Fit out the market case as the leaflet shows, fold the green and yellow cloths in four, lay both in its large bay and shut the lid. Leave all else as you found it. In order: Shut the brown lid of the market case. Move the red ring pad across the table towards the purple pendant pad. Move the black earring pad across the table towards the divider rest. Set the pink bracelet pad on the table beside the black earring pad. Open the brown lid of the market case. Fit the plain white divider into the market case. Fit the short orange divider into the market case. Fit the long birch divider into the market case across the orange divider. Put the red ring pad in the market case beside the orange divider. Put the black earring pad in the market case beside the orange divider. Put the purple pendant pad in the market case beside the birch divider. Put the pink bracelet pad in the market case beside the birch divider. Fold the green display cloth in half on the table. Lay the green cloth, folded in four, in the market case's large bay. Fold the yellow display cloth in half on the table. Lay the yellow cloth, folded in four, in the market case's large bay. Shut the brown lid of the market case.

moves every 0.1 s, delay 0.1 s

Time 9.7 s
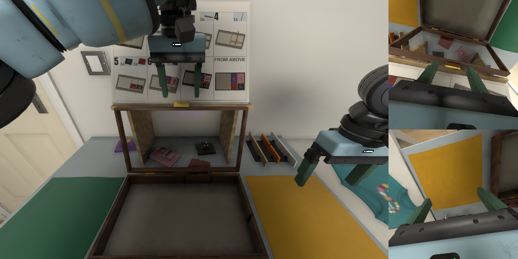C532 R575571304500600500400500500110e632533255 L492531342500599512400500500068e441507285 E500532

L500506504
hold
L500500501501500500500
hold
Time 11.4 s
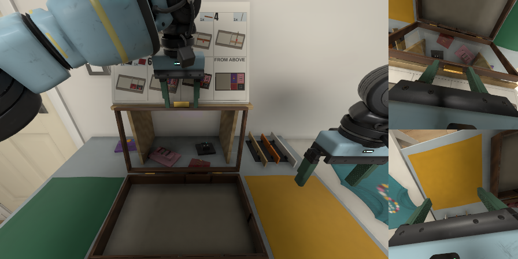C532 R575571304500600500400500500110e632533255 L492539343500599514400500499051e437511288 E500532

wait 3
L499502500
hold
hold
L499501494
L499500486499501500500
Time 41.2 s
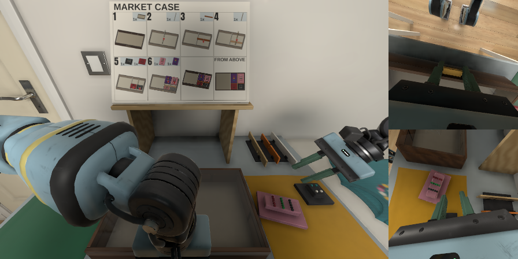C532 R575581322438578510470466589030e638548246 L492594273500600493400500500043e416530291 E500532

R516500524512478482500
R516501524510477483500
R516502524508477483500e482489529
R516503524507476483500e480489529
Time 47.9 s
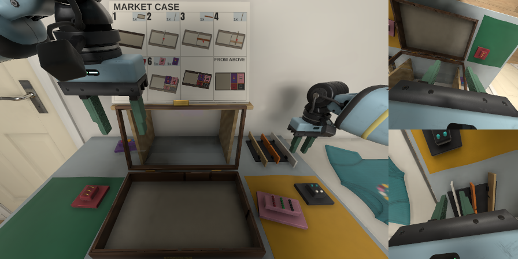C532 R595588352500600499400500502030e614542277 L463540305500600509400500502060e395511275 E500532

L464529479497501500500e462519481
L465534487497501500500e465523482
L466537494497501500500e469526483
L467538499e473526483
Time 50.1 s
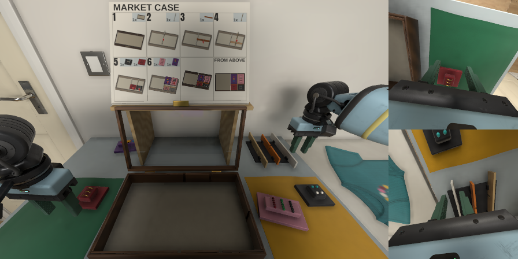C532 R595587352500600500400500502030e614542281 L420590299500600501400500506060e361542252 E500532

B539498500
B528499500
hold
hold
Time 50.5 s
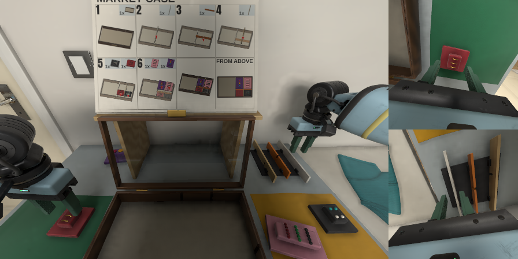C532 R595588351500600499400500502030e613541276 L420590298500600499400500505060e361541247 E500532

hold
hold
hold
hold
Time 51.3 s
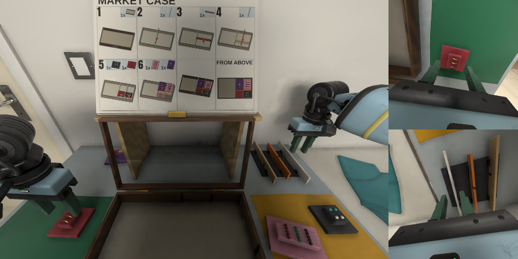C532 R595588352500600499400500502030e614541277 L420590299500600500400500506060e361542248 E500532

R499511501
R499518503
R498522504501499500500
R499519503
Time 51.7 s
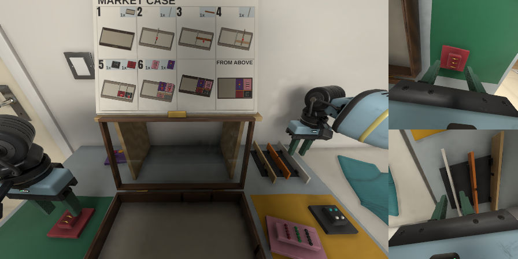C532 R595594353500600500400500502030e613545278 L420590299500600500400500506060e361542248 E500532

R500513502
R500507501
hold
hold
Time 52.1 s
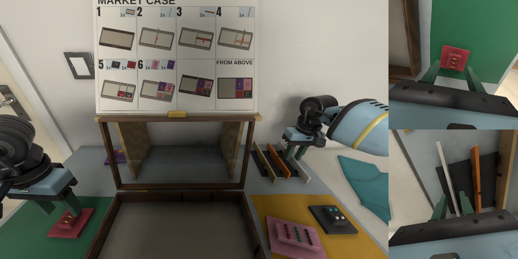C532 R594599353500600500400500501030e613546278 L420590299500600500400500506060e361542248 E500532

R500499500500500500470
hold
hold
hold
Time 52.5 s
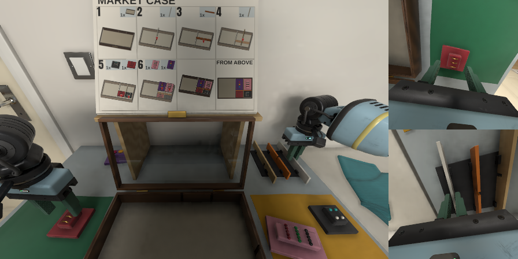C532 R594599353500600500400500501005e613546278 L420590299500600500400500506060e361542248 E500532

hold
hold
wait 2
R500494500
R500485499
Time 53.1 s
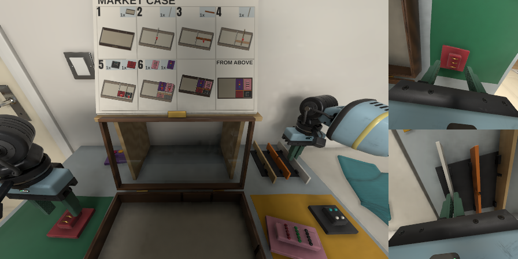C532 R594598353500600500400500501005e613546278 L420590299500600500400500506060e361541248 E500532

R499473498
R497466494
R490471480
R483482464
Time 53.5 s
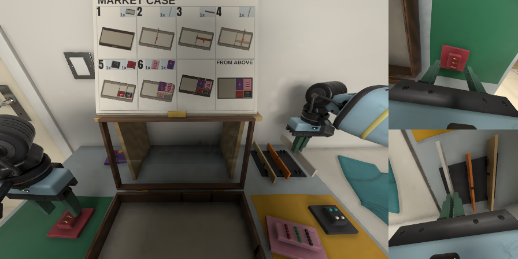C532 R592585349500600501400500501005e616541276 L420590299500600500400500506060e361541248 E500532

R480491455
R478495452
R477497451e520498478
R476497451
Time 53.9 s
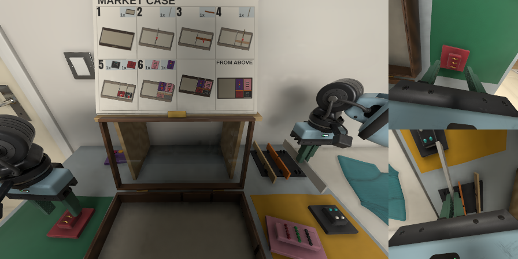C532 R583582329501600501400501501005e626540265 L420590299500600500400500506060e361541248 E500532

R476497451
R476497451
R473497453498499501500
R470498455
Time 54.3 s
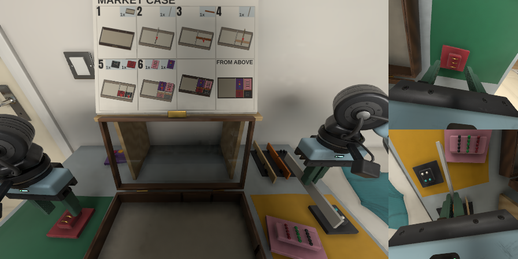C532 R572580307500600501400500501005e631540259 L420590299500600500400500506060e361541248 E500532

R466499458e496494504
R462499461e491491511
R458499464
R456500468
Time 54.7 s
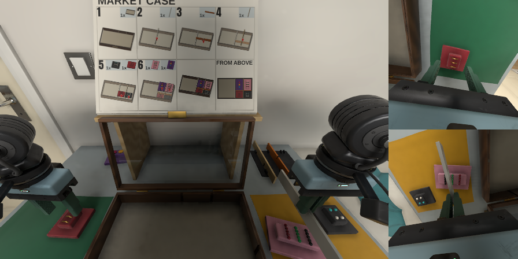C532 R556580290500600501400500501005e627538263 L420590299500600500400500506060e361542248 E500532

R453500473
R450501478e462491535
R447501485e455489536
R446502492e449490534
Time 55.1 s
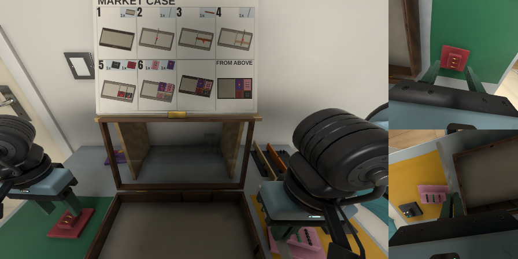C532 R534581281500600500400500501005e611534278 L420590299500600500400500506060e361542248 E500532

R447502498
R447501503500499500500
R446501506
R447502506e448497516
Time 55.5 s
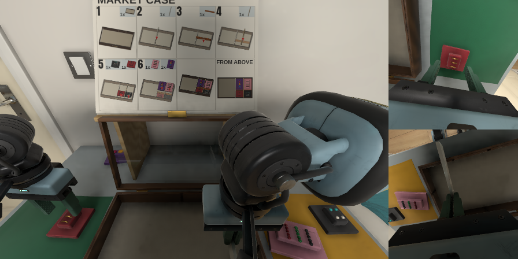C532 R508581281501600500400501500005e587532290 L420590299500600500400500506060e361541248 E500532

R450502506e450495510
R455502505
R469506504
R483509503
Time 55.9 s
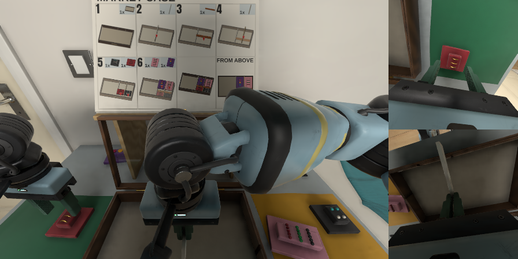C532 R492581283501600500400501500005e568530293 L420589298500600500400500506060e361541248 E500532

R494511501
R499510501
R500507500
hold
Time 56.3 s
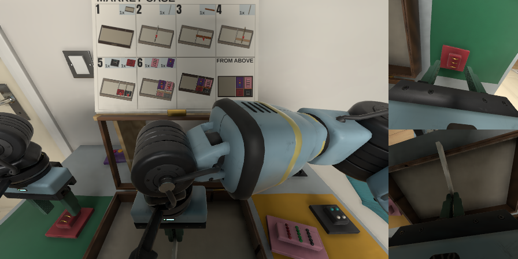C532 R490586283500600500400500500005e567532294 L420589298500600500400500506060e361541248 E500532

hold
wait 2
R502501507
R502502512
R501504509
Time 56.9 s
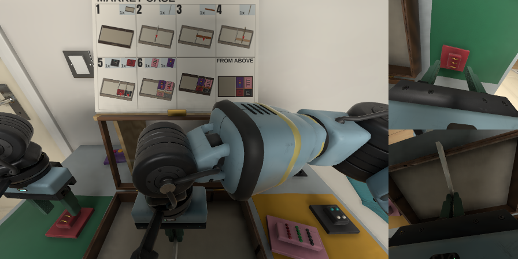C532 R491586285500600500400500500005e567533294 L420589298500600500400500506060e361541248 E500532

R500504503
R500503500
R500502499
R500502500
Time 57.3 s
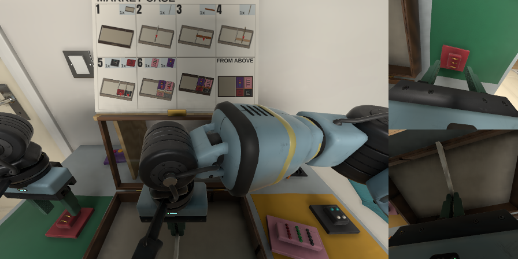C532 R491587286500600500400500500005e567534294 L420589298500600500400500506060e361541248 E500532

R501501500
R500501500
R499502500
R500502500
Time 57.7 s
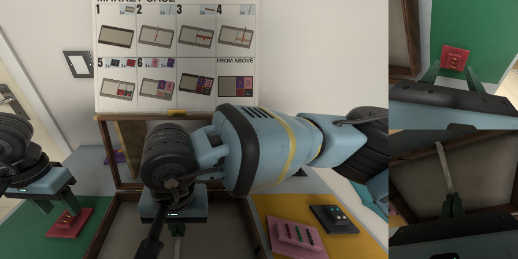C532 R491588286500600500400500499005e567534294 L420589298500600500400500506060e361541248 E500532

R501501500
R501501500
R500502500
hold
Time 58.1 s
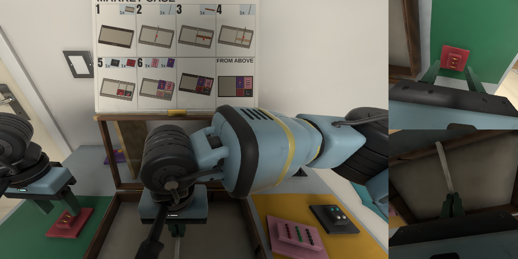C532 R491589286500600500400500499005e568535294 L420589298500600500400500506060e361541248 E500532

hold
hold
R500505500
R500510500
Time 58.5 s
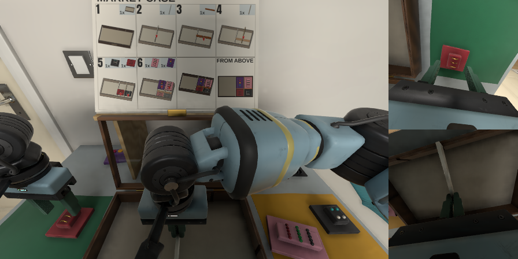C532 R491590286500600500400500500005e568535294 L420589298500600500400500506060e361541248 E500532

R500513500
R500514499
R500514499
R500512500
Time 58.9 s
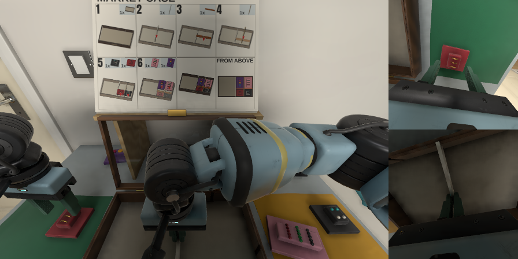C532 R491596286500600500400500499005e567539295 L420589298500600500400500506060e361541248 E500532

hold
R500502500
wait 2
R500501500500500500523
hold
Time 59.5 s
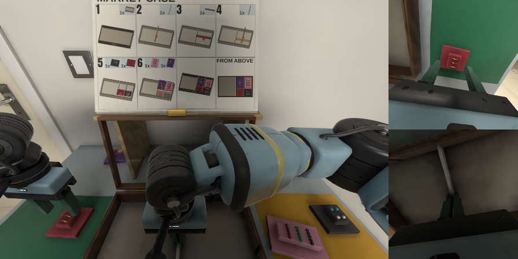C532 R491597286500600500400500499010e567539295 L420589298500600500400500506060e361541248 E500532

R500501500
hold
hold
hold
R500494500
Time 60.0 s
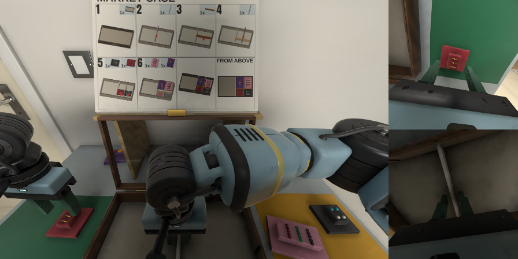C532 R491598286500600500400500499028e567540295 L420589298500600500400500506060e361541248 E500532

R501485500
R502474501
R506467501500500499503
R520471504e520483496
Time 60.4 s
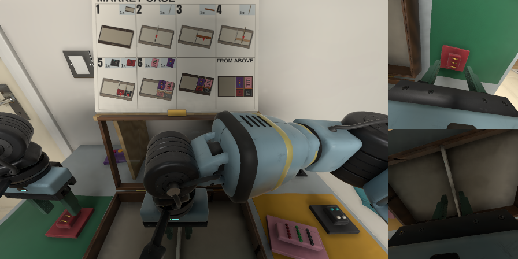C532 R492587286501600500400501500030e569534294 L420589298500600500400500506060e361541248 E500532

R536481507500500500500e537489493
R547491509e548498491
R551496509e552502487
R552497509e552502483
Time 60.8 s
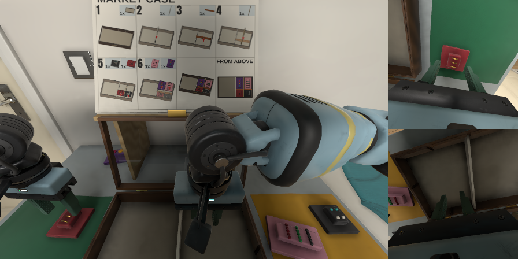C532 R511582290500600501400500500031e588532290 L420589298500600500400500506060e361541248 E500532

R552498510
R552498511500501500500
R551498512
R550498516
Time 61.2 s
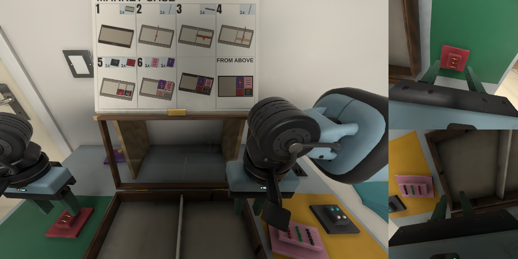C532 R534581295500600501400500500031e609535279 L420589298500600500400500506060e361541248 E500532

R547499522e532504476
R542500530e522503481
R537501537e512504489
R532502542e506504495
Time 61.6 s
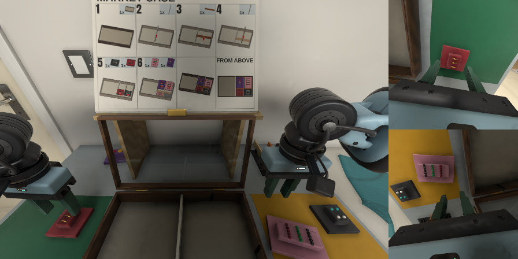C532 R553581308500600500400500500031e620537271 L420589298500600500400500506060e361541248 E500532

R527502546500501500500e498501502
R525503547e493502507
R524503547
R524502547
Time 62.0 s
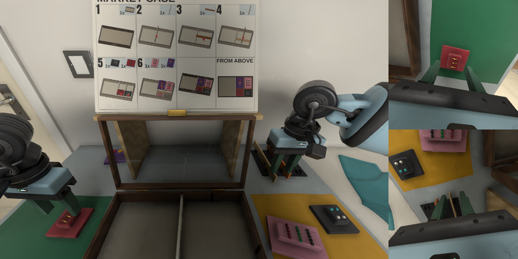C532 R565582328499600499400499501031e618538273 L420589298500600500400500506060e361541248 E500532

R524501548501501499500
R523502548
R523503547
R521503543
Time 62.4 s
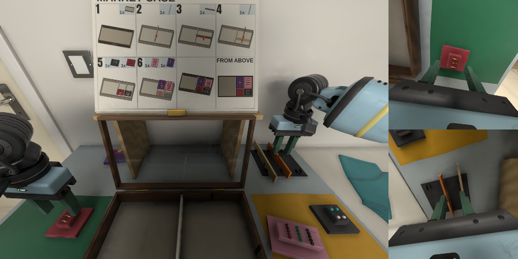C532 R576583348500600499400500502031e609538280 L420589298500600500400500506060e361541248 E500532

R518504537
R510508522
R502511509
R499508502
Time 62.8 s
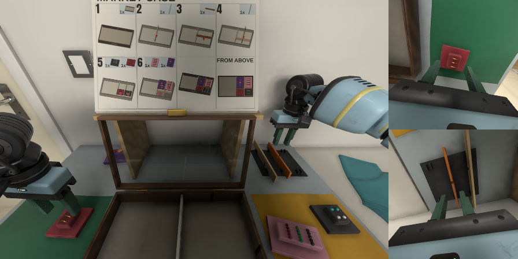C532 R581586359500600499400500502031e601539285 L420589298500600500400500506060e361541248 E500532

hold
R499500500501500500500
hold
R500499501
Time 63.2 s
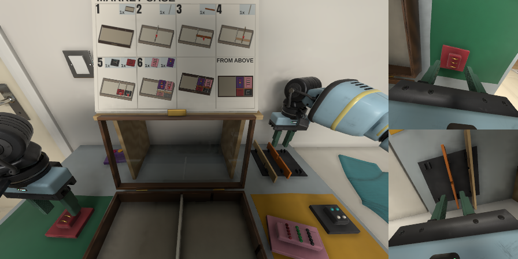C532 R581587359500600500400500502031e602540285 L420589298500600500400500506060e361541248 E500532

hold
hold
hold
R499506500
R499512501
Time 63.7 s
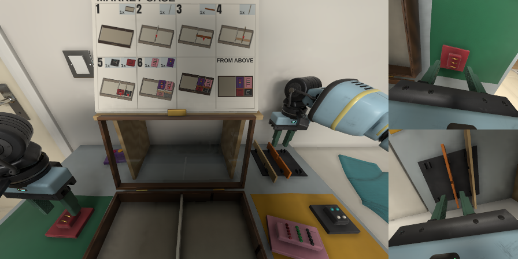C532 R581587359500600500400500502031e602540285 L420589298500600500400500505060e361541248 E500532

R500519501
R500522501
R500520501
R499514501
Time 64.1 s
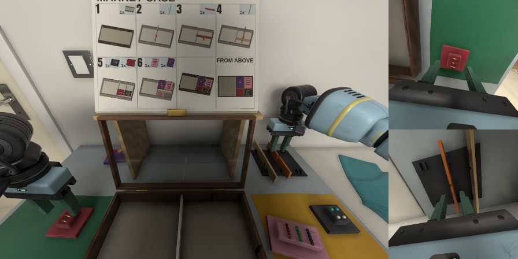C532 R581595359500600500400500502031e602544285 L420589298500600500400500506060e361541248 E500532

R499507501
hold
R500500500
R500500500500500500469
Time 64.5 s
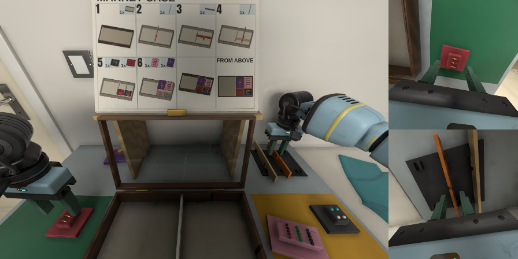C532 R580598360500600500400500502031e602545285 L420589298500600500400500506060e361541248 E500532

hold
hold
hold
hold
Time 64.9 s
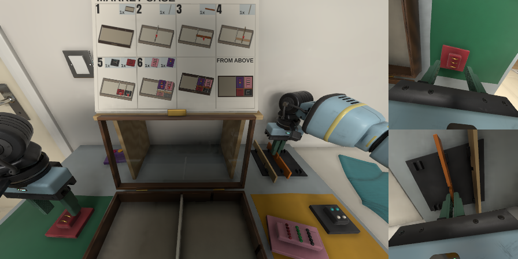C532 R580598360500600500400500502005e601545285 L420589298500600500400500506060e361541248 E500532

hold
R500494500
R500486499
R500474498
R500466494
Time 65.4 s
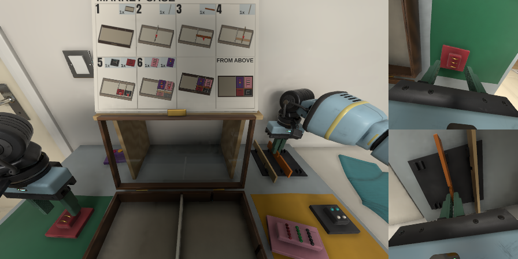C532 R580593359500600500400500502005e602542285 L420589298500600500400500506060e361541248 E500532

R497469479500503500500e519482487
R492478462500507500500e532488479
R485488455499514501500
R477495454499520501500
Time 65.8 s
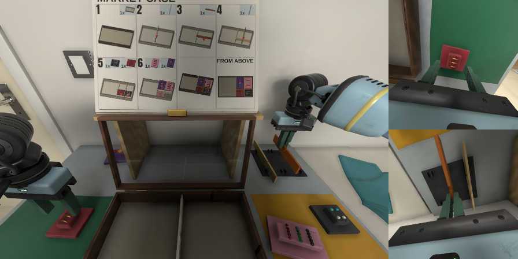C532 R578582348501600501400500510005e613538278 L420589298500600500400500506060e361541248 E500532

R473498455499523501500
R473499455498524501500
R473500454498525501500
R472499454499525500500
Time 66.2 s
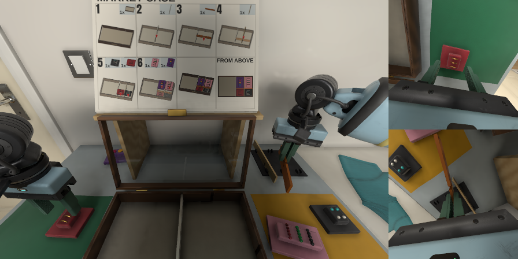C532 R567580328500600501410500543005e620538272 L420589298500600500400500506060e361541248 E500532

R472499455499524500500e506495494
R472499455499524501500e504494496
R470499457499525501500e499495500
R467500459499525501500e493495506
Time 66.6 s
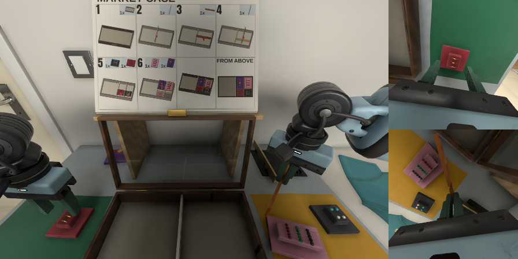C532 R555580308500600501432500573005e621536270 L420589298500600500400500505060e361541248 E500532

R464500462499525500500e486493512
R461501465499525500500e480489516
R457502468499525501500
R456502472499524501500
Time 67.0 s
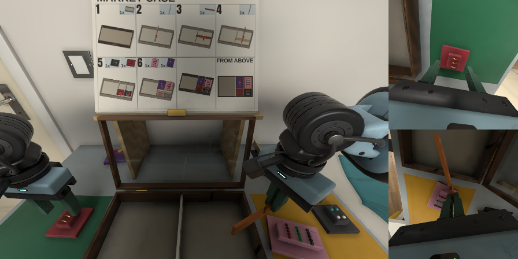C532 R539580292501600501464500593005e612531277 L420589298500600500400500506060e361541248 E500532

R458502475499522500500
R462503479500520500500
R475507486500514500500
R488510493500507501500
